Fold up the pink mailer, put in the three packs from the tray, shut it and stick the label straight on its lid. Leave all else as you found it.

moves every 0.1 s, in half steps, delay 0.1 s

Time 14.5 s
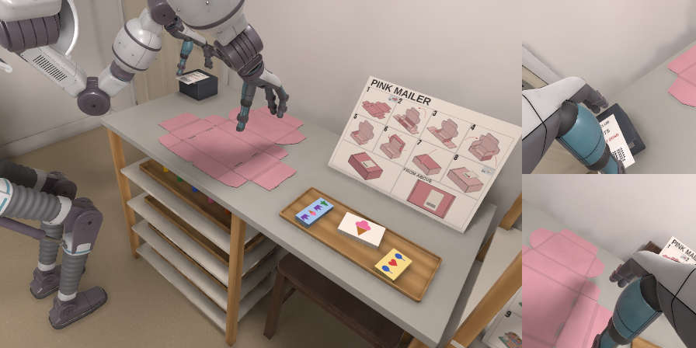C537 R510617467500600501567500574119t521486652i530630654m506630655e441477395 L447631581500600500433500426119t521514652i530370654m506370654e353660562

hold
R500494500 L500492500e506498487
R500478500e498480498 L500476500e512486465
R500460500e496464498 L502458500e516470449
R500448500e494452499 L502446500502500498500e518458448
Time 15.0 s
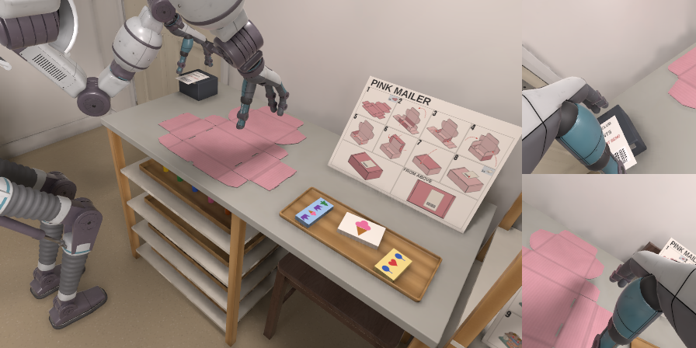C537 R510616467500600501567500574119t521486652i530630654m506630655e441475395 L447629581500600500433500426119t521514652i530370654m506370654e355659559

R500446500500500500500e494450501 L500448500e517458452
R500452500e496454502 L498454500e515458453
R500466500e506464497 L500468500500500502500e508462451
Re510478503 L500488500e506478450
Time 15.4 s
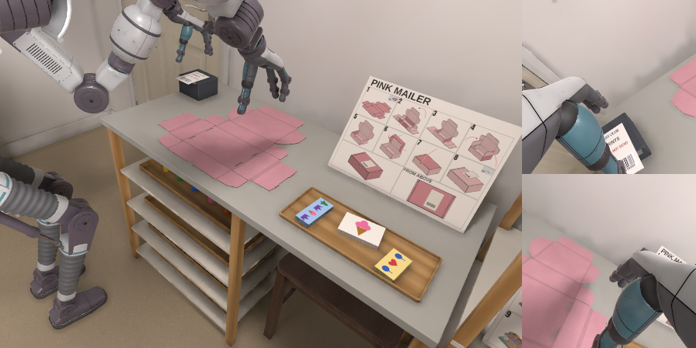C537 R510604467500600501567499574119t521486652i530630654m506630655e440465395 L447617581501600500433501426119t521514652i530370654m506370654e358651548

R500502500 L500502498e504494468
hold
hold
hold
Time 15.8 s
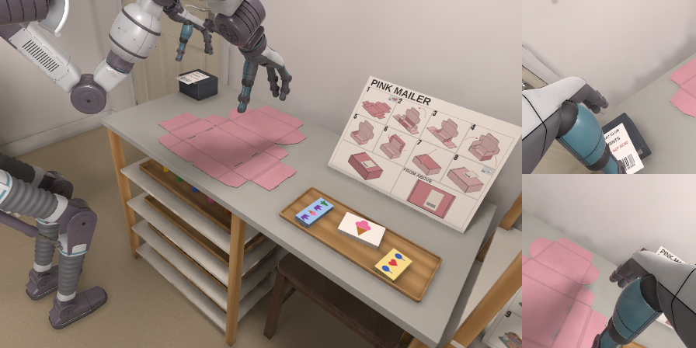C537 R510603467500600501567499574119t521486652i530630654m506630655e441463395 L447617581500600500433500426119t521514652i530370654m506370654e359648541

hold
B494498500
B482493500
B467487500
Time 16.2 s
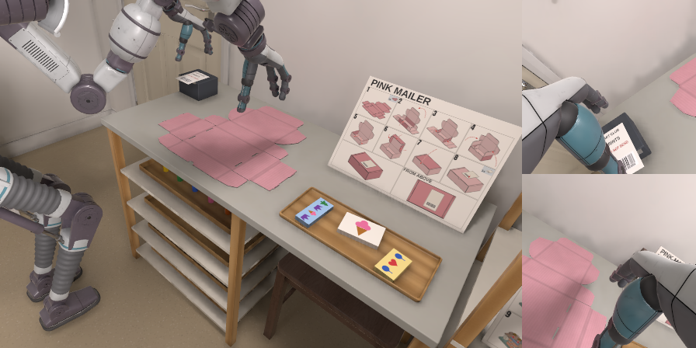C537 R510603466500600501567500574119t521486652i530630654m506630655e441463394 L447617580500600500433500426119t521514652i530370654m506370654e359648541

B454481500
B446478500
B444477500
B448479500
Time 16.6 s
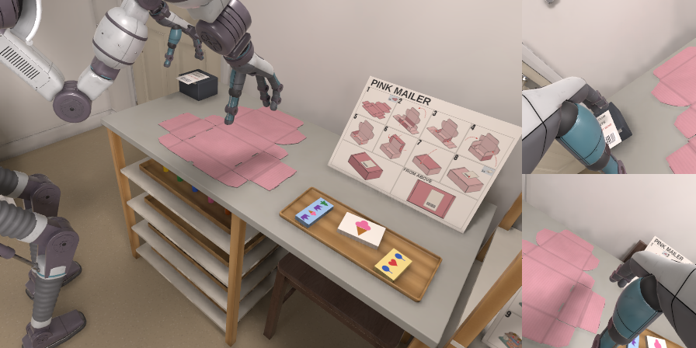C537 R502603446500600501567499574119t521486652i530630654m506630655e434463378 L439616560500600500433500426119t521514652i530370654m506370654e353648524

B456483500
B468488500
R501500506 B483493500
hold
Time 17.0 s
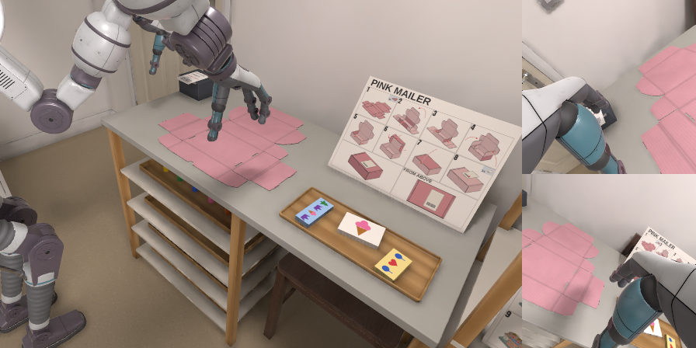C537 R496603428500600501567499574119t521486652i530630654m506630655e427463358 L433616543500600501433501426119t521514652i530370654m506370654e345648505

B500497501
B499494501
B495490501
B493486500
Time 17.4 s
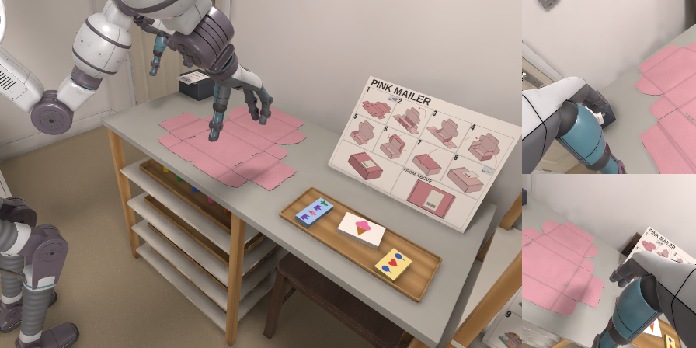C537 R497603429500600500567500574119t521486652i530630654m506630655e427463356 L434617543500600500433500426119t521514652i530370654m506370654e345648503

B491483501
B490480501
B488477502
B488474502
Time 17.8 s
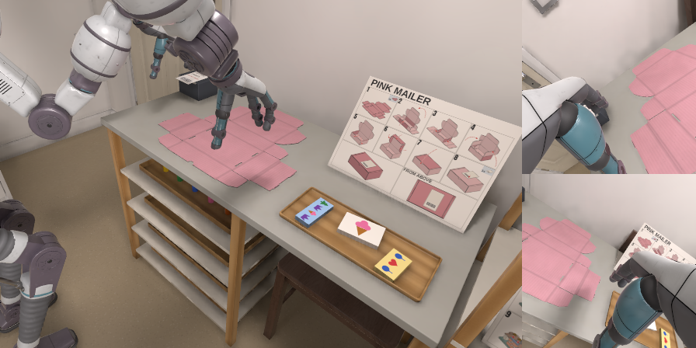C537 R500603421500600501567499574119t521486652i530630654m506630655e430463350 L436616535500600500433500426119t521514652i530370654m506370654e348648496

B487471502
B485469502
B484467503
B483465503
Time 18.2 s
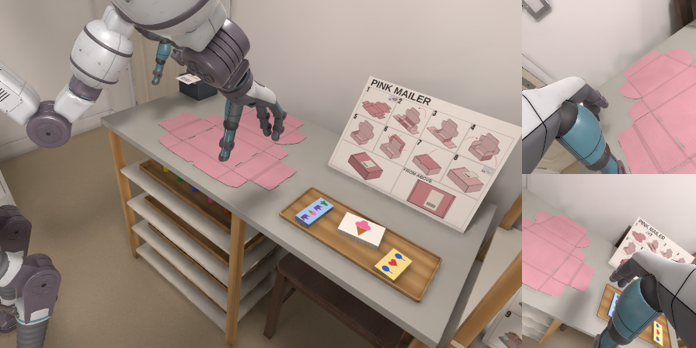C537 R505603410500600501567499575119t521486652i530630654m506630655e435463339 L441616523500600500434500425119t521514652i530370654m506370654e352648485

B483463503
B482462503
B481461503
B481460502
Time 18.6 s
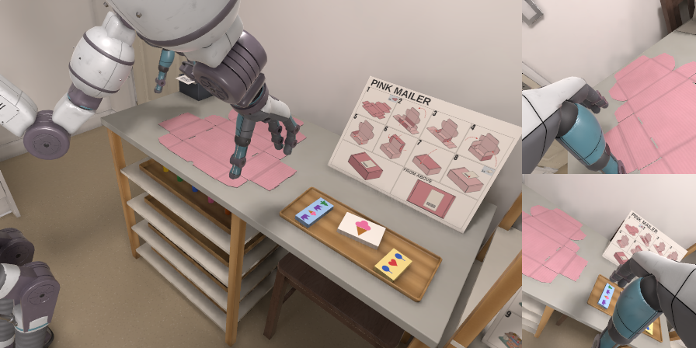C537 R511603396500600501566499575119t521486652i530630654m506630655e442463324 L446616509500600500434500425119t521514652i530370654m506370654e358648470

B481459503
B480458503
B480458503
B480459503
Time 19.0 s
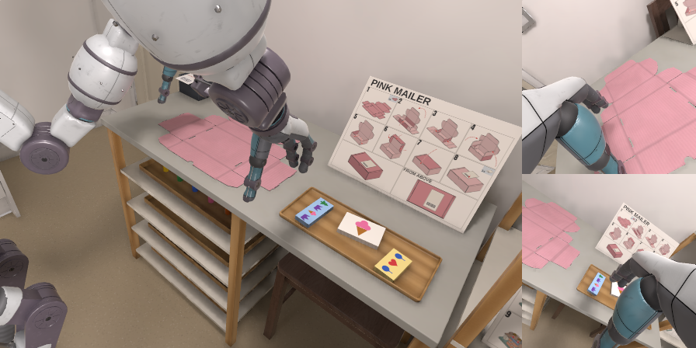C537 R519603380500600501565499576119t521486652i530630654m506630655e450463308 L453616493500600500435500424119t521514652i530370654m506370654e365648453

B481459503
B481460503
B482461503
B482462503
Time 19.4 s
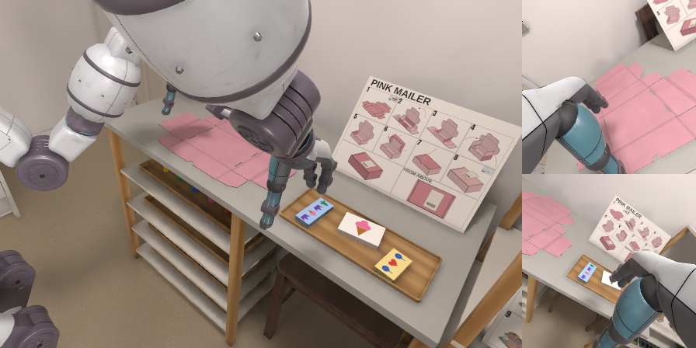C537 R526603364500600501565499576119t521486652i530630654m506630655e459463292 L459616476500600500436500424119t521514652i530370654m506370654e372648436

B483464502
B483466502
B484468502
B486470503
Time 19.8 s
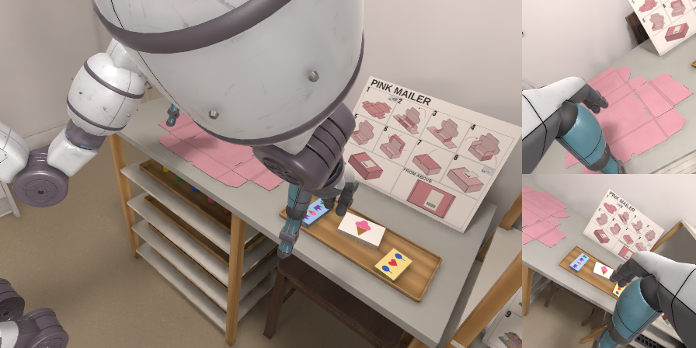C537 R533603351500600501564499577119t521486652i530630654m506630655e466463278 L465616462500600500436500423119t521514652i530370654m506370654e378648421

B487472502
B488475502
B489478501
B491481501
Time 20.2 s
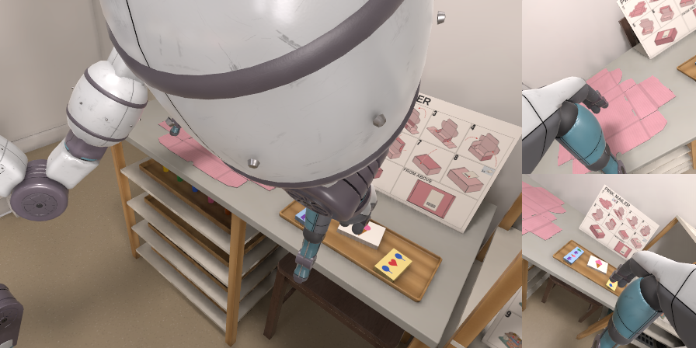C537 R538603341500600501564499577119t521486652i530630654m506630655e472463267 L470616452500600500437500423119t521514652i530370654m506370654e383648409

B493484501
B494488501
B496491501
B497494501
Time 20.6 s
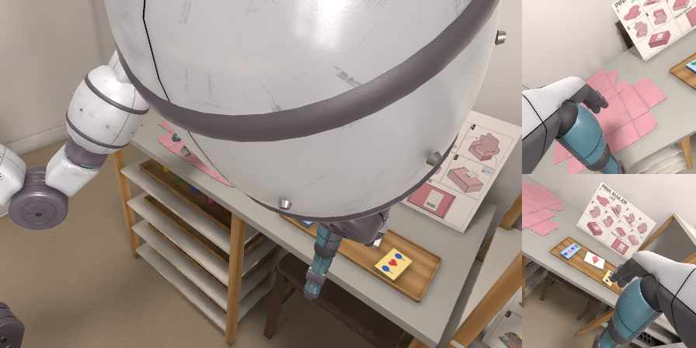C537 R541603335500600501563499577119t521486652i530630654m506630655e475463260 L472616446500600500437500423119t521514652i530370654m506370654e386648403

hold
hold
hold
hold
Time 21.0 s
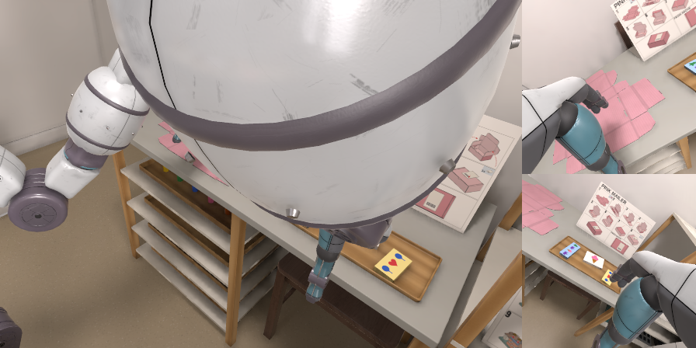C537 R541603334500600501563499577119t521486652i530630654m506630655e476463259 L472616445500600500437500422119t521514652i530370654m506370654e386648401

L502500500500502500500
L506502499502506502500
L512502499504512502500e496498518
L518504500506518503500e493496527
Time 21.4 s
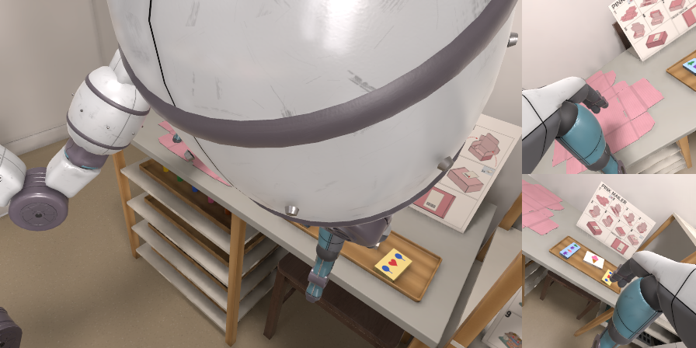C537 R541603334500600501563499577119t521486652i530630654m506630655e476463259 L473617445499600501435500424119t521514652i530370654m506370654e386648401

L522508500506524505500e490496535
L526512499507530507500e489494541
L528514499509536509500e487492549
L532516500509540509500e484488557
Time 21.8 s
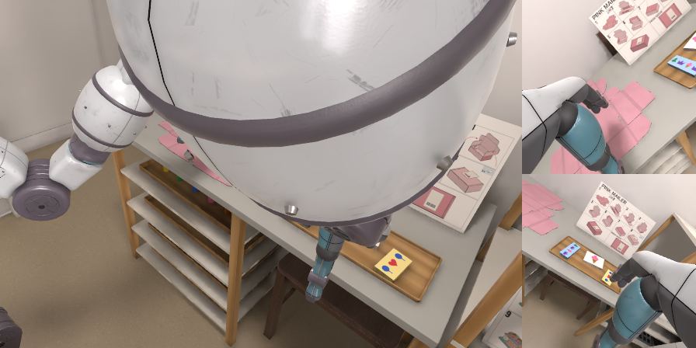C537 R541603334500600501563499577119t521486652i530630654m506630655e476463259 L478618445495600507422501438119t521514652i530370654m506370654e385647408

L530522499509544511500e481484564
L530526503507548511500e478482572
L525532507507550513500e475478576
L521536510507552513500e471474579
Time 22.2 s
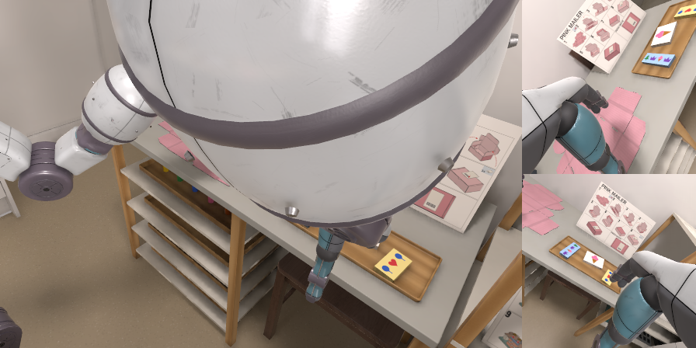C537 R541603334500600501563499577119t521486652i530630654m506630655e476463259 L484623446490598516406496466119t521514652i530370654m506370654e381644422

L516540516505554513500e467468583
L508542521500554514500e464464587
L499544528498552514500e462458588
L492544535494550513500e458454588
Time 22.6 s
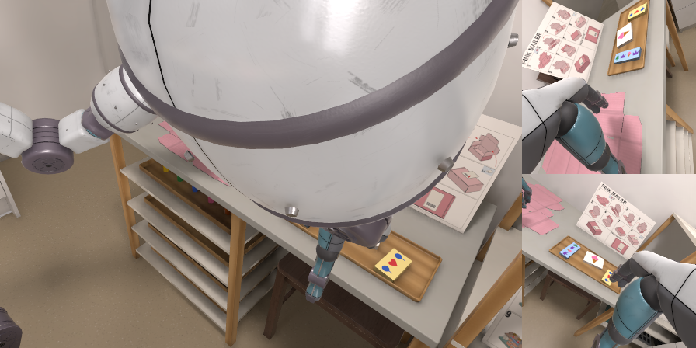C537 R541603334500600501563499577119t521486652i530630654m506630655e476463259 L486631449487596524401486502119t521514652i530370654m506370654e375637439

L483542544492546513500e454448585
L476536552491542511500e453444583
L470532557487538509500e449442581
L465526563483534506500e447438579
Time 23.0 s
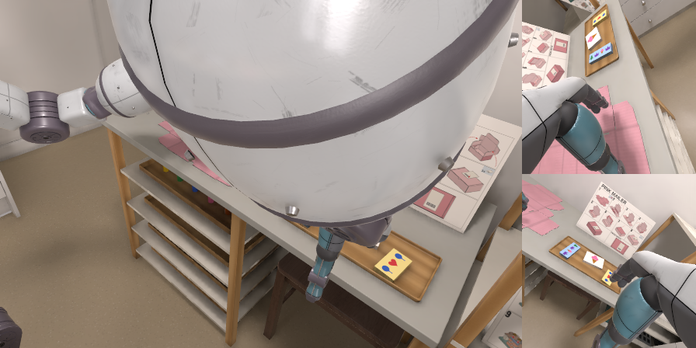C537 R541603334500600501563499577119t521486652i530630654m506630655e476463259 L483639458486596525409478534119t521514652i530370654m506370654e367626456

L460518570483530504500e446436572
L456510574482526502500e444436566
L453504575482520498500e443436560
L453496577480516496500e443436556
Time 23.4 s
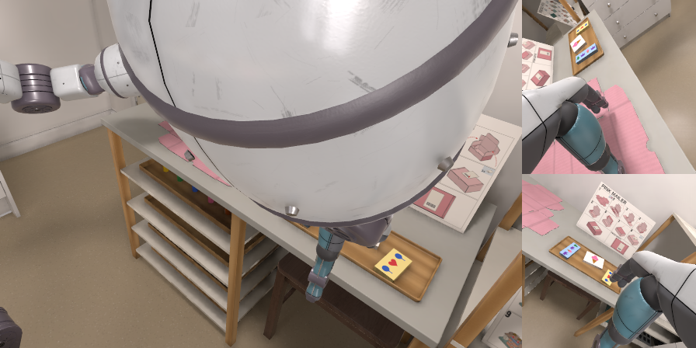C537 R541603334500600501563499577119t521486652i530630654m506630655e476463259 L475643472488598517419480555119t521514652i530370654m506370654e356614471

L455488580481510494500e444438548
L455482578483506492500e447442542
L459478576485504490500e450444537
L460476572487502489500e452450531
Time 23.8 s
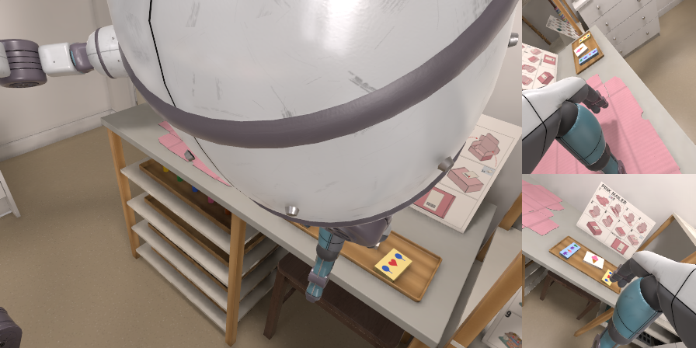C537 R541603334500600501563499577119t521486652i530630654m506630655e476463259 L466640487493600506422491562119t521514652i530370654m506370654e345601482

L464474566487500489500e457454525
L467474561489498489500e460460520
L472476555491496491500e466466516
L475478545495496491500e470472513
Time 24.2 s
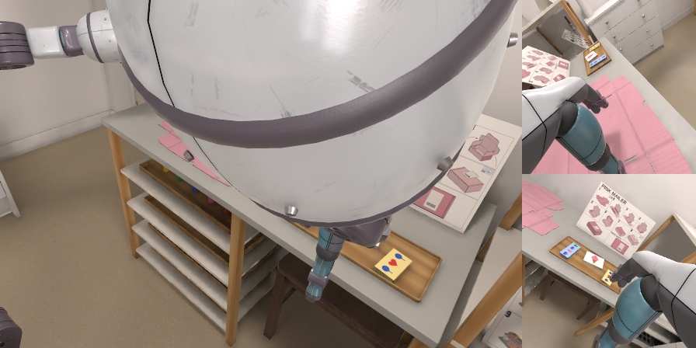C537 R541603334500600501563499577119t521486652i530630654m506630655e476463259 L459635500502600498422503563119t521514652i530370654m506370654e336591487

L482482536497496494500e477478509
L485486527497498494500e483480508
L490492517
L497494510
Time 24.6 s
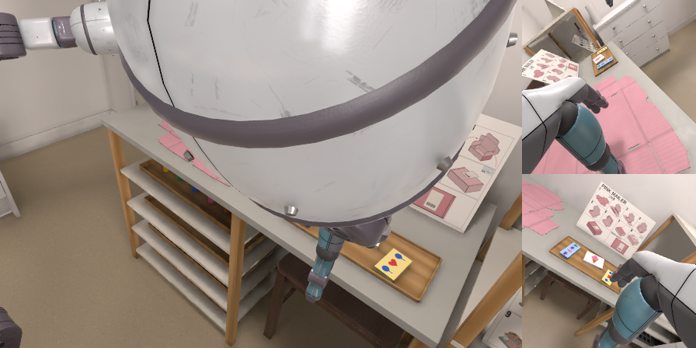C537 R541603334500600501563499577119t521486652i530630654m506630655e476463259 L456631507507600495421508561119t521514652i530370654m506370654e331586490

L500500502
hold
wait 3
R500502502
R502506502
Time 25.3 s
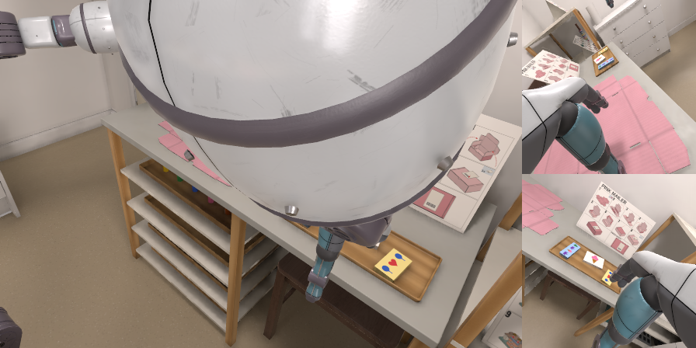C537 R541603334500600501563499577119t521486652i530630654m506630655e476463259 L456631508507600495421508561119t521514652i530370654m506370654e331586490

R502508504502498500500
R503510506
R503512508504496498500
R503516508
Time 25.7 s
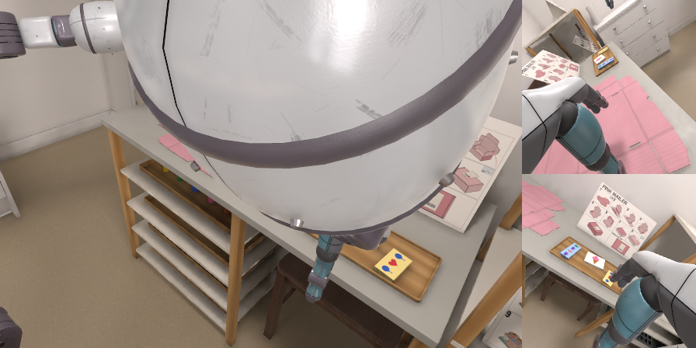C537 R541604335500600502563499578119t521486652i530630654m506630655e477465258 L456631508507600495421508561119t521514652i530370654m506370654e331586490

R503518510504496498500
R503520512504496498500
R504522517504496496500
R504524519506494497500
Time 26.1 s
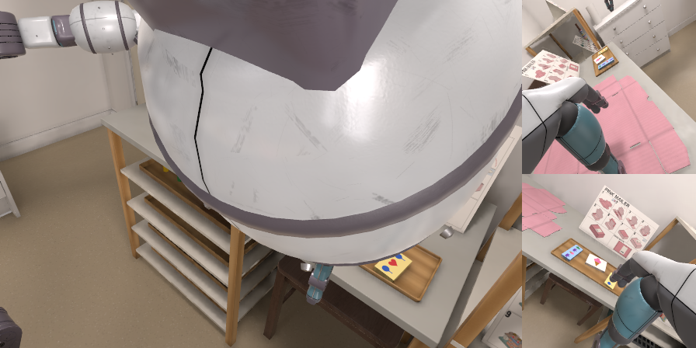C537 R542608337501600505560496580119t521486652i530630654m506630655e481471253 L456631508507600495421508561119t521514652i530370654m506370654e331586490

R504526521506494497500
R504528523506494497500
R503530525506494497500
R503532528508494497500
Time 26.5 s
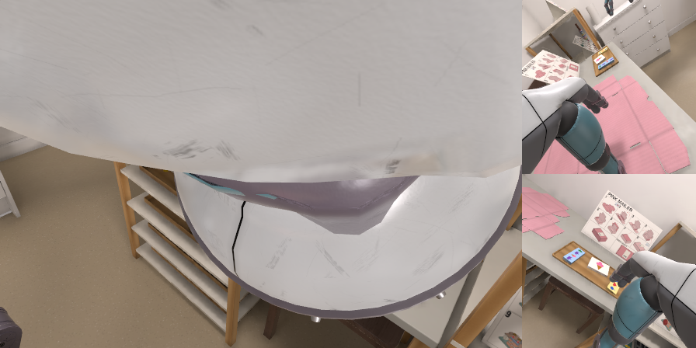C537 R543612341503600508558492581119t521486652i530630654m506630655e486481247 L456631508507600495421508561119t521514652i530370654m506370654e331586490

R502534532508494497500
R502534534509494495500
R502534536509494495500
R499532542511494495500
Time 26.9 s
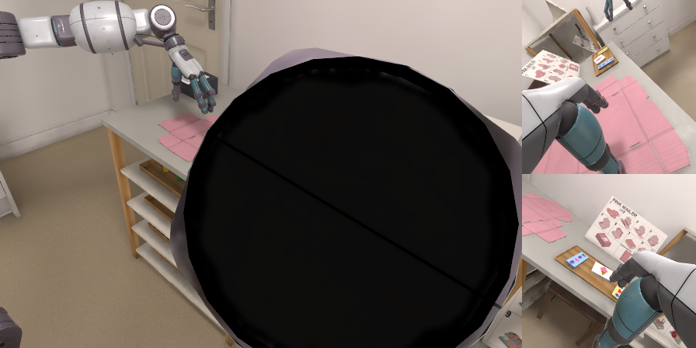C537 R544620349505599514553485583119t521486652i530630654m506630655e491494242 L456631508507600495421508561119t521514652i530370654m506370654e331586490

R499534546511494495500
R496534550511494493500
R496534552511494493500
R496532554511494493500
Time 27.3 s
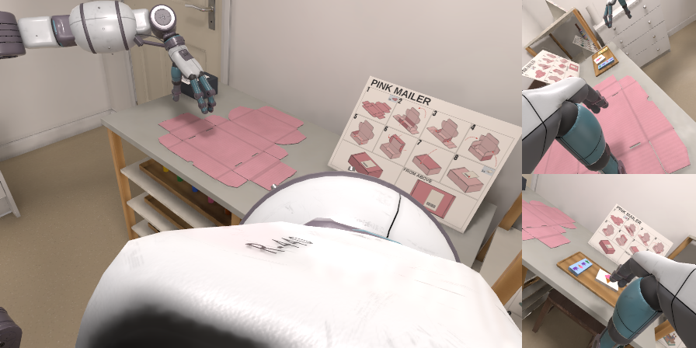C537 R544626358508597521549478584119t521486652i530630654m506630655e497512238 L456631508507600495421508561119t521514652i530370654m506370654e331586490

R496530558511494493500
R493530562511494493500
R491528563513494493500
R491526565513496493500
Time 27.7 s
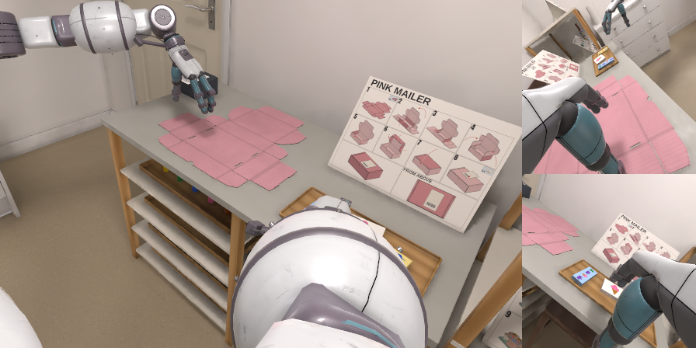C537 R543633370511595529544469585119t521486652i530630654m506630655e502531237 L456631508507600495421508561119t521514652i530370654m506370654e331586490

R488524569513496493500
R488522573511496493500
R486518575513498491500
R486516575513498491500e507600527
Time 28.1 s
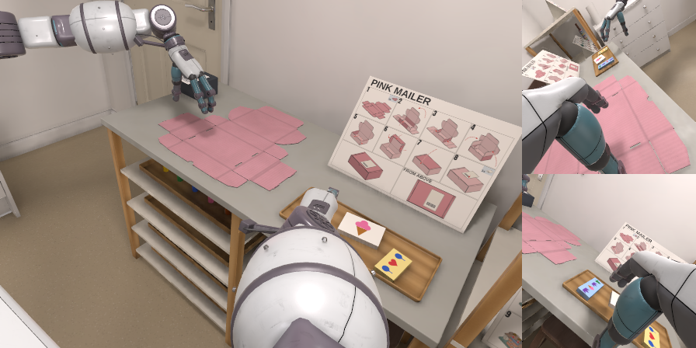C537 R541637384514592537539460583119t521486652i530630654m506630655e505553239 L456631508507600495421508561119t521514652i530370654m506370654e331586490

R484512575513498493500
R481508576511498493500
R480510574511498493500
R480506574511498493500
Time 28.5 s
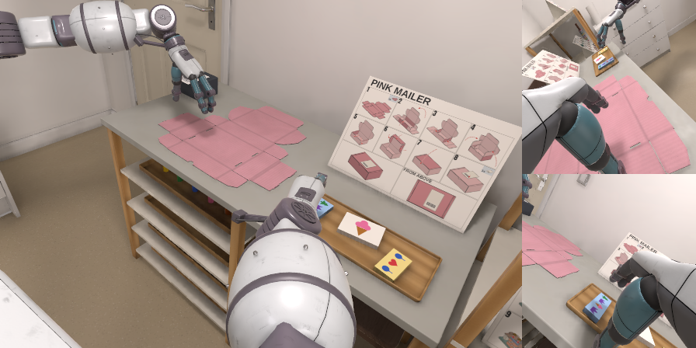C537 R538640400518588545536452580119t521486652i530630654m506630655e506573245 L456631508507600495421508561119t521514652i530370654m506370654e331586490

R480502572511500493500
R478500572511500493500
R476498570511500495500
R474494570511500495500
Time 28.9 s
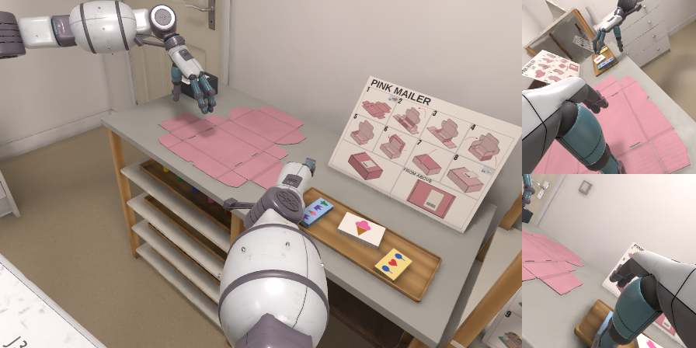C537 R534640416522583551533445576119t521486652i530630654m506630655e505590255 L456631508507600495421508561119t521514652i530370654m506370654e331586490

R475494566511500495500
R475494564509500495500
R477492562509500495500e482566550
R475490558508502497500e480564550
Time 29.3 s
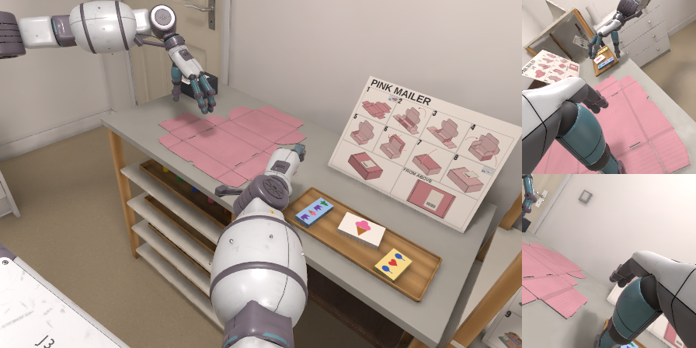C537 R529639430524579556531439573119t521486652i530630654m506630655e503604265 L456631508507600495421508561119t521514652i530370654m506370654e331586490

R476490554506502497500e481556548
R478486552506500497500
R479486548506500497500
R479490544506502499500
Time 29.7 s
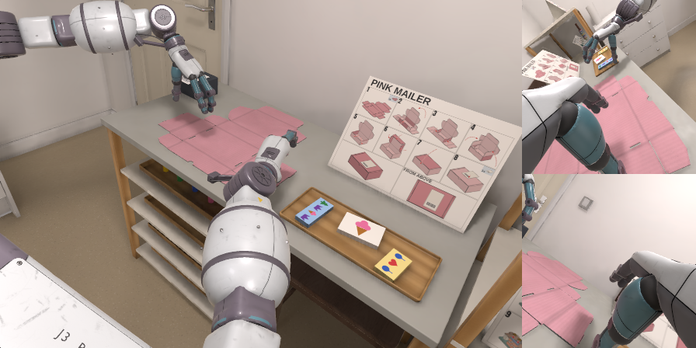C537 R524636442527576560530434569119t521486652i530630654m506630655e500615275 L456631508507600495421508561119t521514652i530370654m506370654e331585490

R481488540506502499500
R482488534504500498500
R485490530504500496500
R485490527e485528528
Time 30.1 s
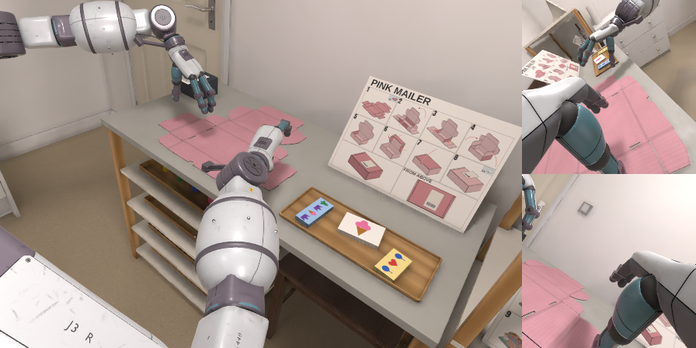C537 R520634450528573562530432567119t521486652i530630654m506630655e498622283 L456631508507600495421508561119t521514652i530370654m506370654e331586490

R487492523e485526525
R490492519502500500500e490518519
R492496515e492512513
R495498509502500498500e495508509
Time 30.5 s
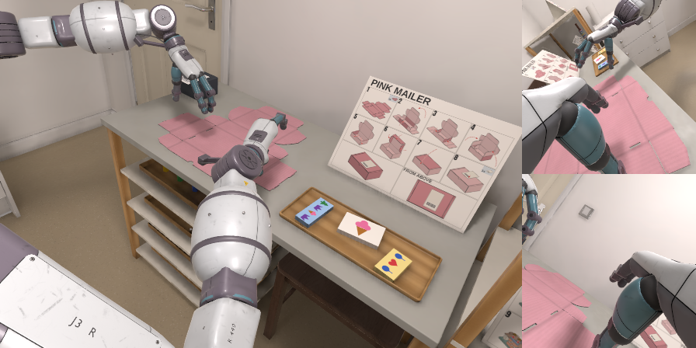C537 R518632455529572564529430565119t521486652i530630654m506630655e495627288 L456631508507600495421508561119t521514652i530370654m506370654e331586490

R497498506e497504506
Re500502502
hold
hold
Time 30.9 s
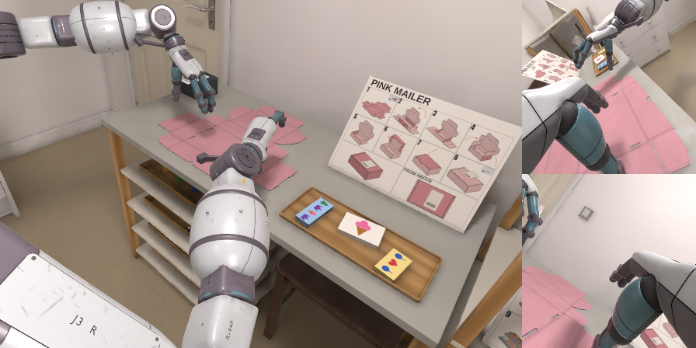C537 R517632456529571564529429565119t521486652i530630654m506630655e495628290 L456631508507600495421508561119t521514652i530370654m506370654e331586490

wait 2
Li499500500m500508500
Li496500500m500532494
Li493500499m501561471
Li493500499m502563446
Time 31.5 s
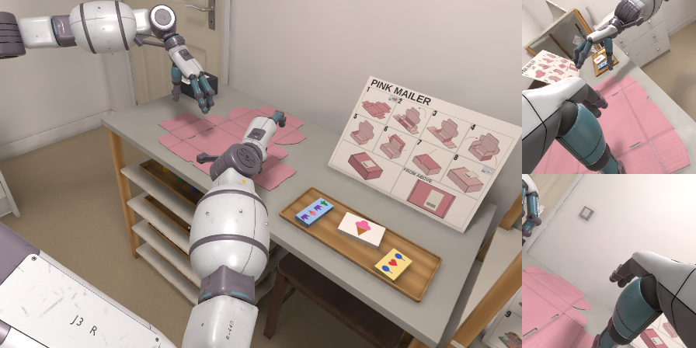C537 R517631456529571564529429565119t521486652i530630654m506630655e495628290 L456631508507600495421508561111t521514652i527371653m506393651e331586490

Lm502538453
hold
Lm501503491
Lm501501493
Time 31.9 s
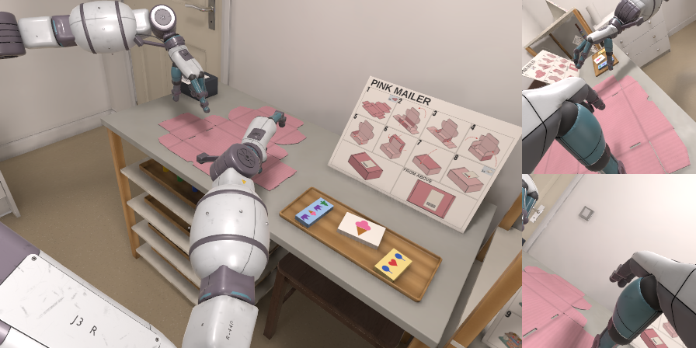C537 R517631456529571564529429565119t521486652i530630654m506630655e495628290 L456631508507600495421508561085t521514652i522371653m508445599e331586490

hold
Lm500500497
Ri499500500m500495500
Ri496500500m500471496
